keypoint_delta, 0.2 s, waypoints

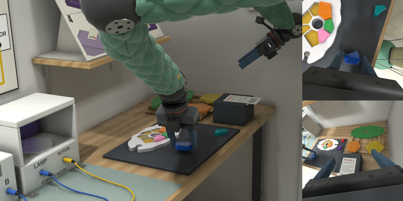R 299 390 1698, -80 59 5, 15 11 98, 110. L 72 537 1354, 16 92 35, 91 0 -42, 53. Camera 578, -1 29 96, 100 4 0

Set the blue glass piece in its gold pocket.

R500500500501500499501500499 L498481502488500512501500495
